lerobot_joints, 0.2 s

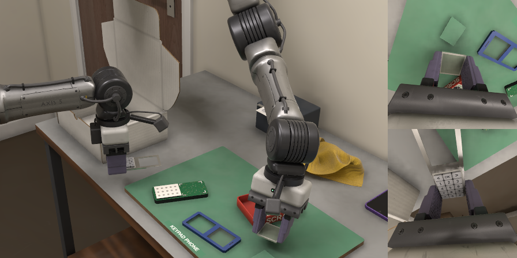R joints 7 32 -71 118 17 -90 8, 196 -106 61, 0 -2 -100, 90 -43 0, 43. L joints 35 0 -44 53 33 -72 -35, 548 11 52, 3 -21 -98, -92 -38 5, 37. Torso joints 540. Base. Camera 1031 -547 680, -68 53 -50, 62 79 0
{"right_j1.pos": 7.3, "right_j2.pos": 32.4, "right_j3.pos": -70.9, "right_j4.pos": 117.6, "right_j5.pos": 17.0, "right_j6.pos": -89.9, "right_j7.pos": 8.5, "right_grip.pos": 46, "left_j1.pos": 34.8, "left_j2.pos": 0.2, "left_j3.pos": -43.9, "left_j4.pos": 52.9, "left_j5.pos": 33.4, "left_j6.pos": -72.0, "left_j7.pos": -35.4, "left_grip.pos": 40, "t1.pos": 540.2, "forward.pos": 0.0, "left.pos": 0.0, "turn_left.pos": 0.0}

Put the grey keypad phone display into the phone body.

{"right_j1.pos": 7.2, "right_j2.pos": 32.4, "right_j3.pos": -70.9, "right_j4.pos": 117.6, "right_j5.pos": 17.0, "right_j6.pos": -90.0, "right_j7.pos": 8.5, "right_grip.pos": 35, "left_j1.pos": 29.9, "left_j2.pos": 4.2, "left_j3.pos": -47.7, "left_j4.pos": 65.5, "left_j5.pos": 32.8, "left_j6.pos": -77.2, "left_j7.pos": -38.8, "left_grip.pos": 35, "t1.pos": 540.2, "forward.pos": -0.1, "left.pos": 0.0, "turn_left.pos": 0.0}
